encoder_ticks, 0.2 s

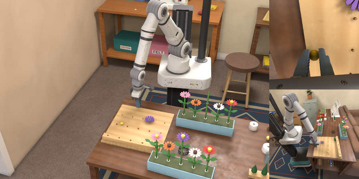R joints 32 30 128 0 22 -112, 404 -211 45, -1 0 -100, 99 -16 -1, 17. Torso joints 521. Base. Camera 1943 80 1279, -80 -16 -58, -18 98 -3
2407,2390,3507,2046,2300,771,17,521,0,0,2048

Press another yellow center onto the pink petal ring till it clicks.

2355,2322,3518,2048,2358,821,8,521,0,0,2048
